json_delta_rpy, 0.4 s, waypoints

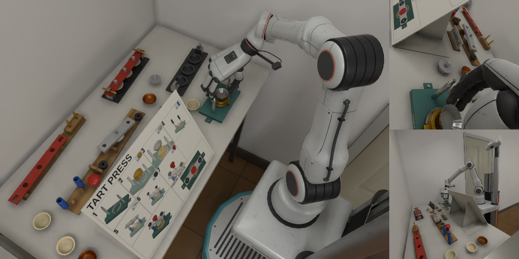R 466 -211 71, 5 -1 -100, 57 82 2, 49, tips 21 31 176, 33 101 178, 9 103 178, -14 58 87, -31 57 78. Base. Camera 152 467 973, 29 -45 -84, -83 -56 2

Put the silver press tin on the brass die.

{"arm": {"position": {"x": 0.7, "y": 0.3, "z": -5.4}, "rotation": {"roll": -2.4, "pitch": -4.2, "yaw": 0.1}, "grip": 0.25, "thumb": {"thumb_x": -0.1, "thumb_y": 3.1, "thumb_z": -0.5}, "index": {"index_x": -0.1, "index_y": -1.1, "index_z": -0.2}, "middle": {"middle_x": 0.0, "middle_y": -1.6, "middle_z": -0.9}, "ring": {"ring_x": -0.3, "ring_y": 0.2, "ring_z": -0.1}, "little": {"little_x": 0.7, "little_y": 0.5, "little_z": 0.6}}, "base": {"forward": -0.2, "left": 0.1, "turn_left": 0.0}}
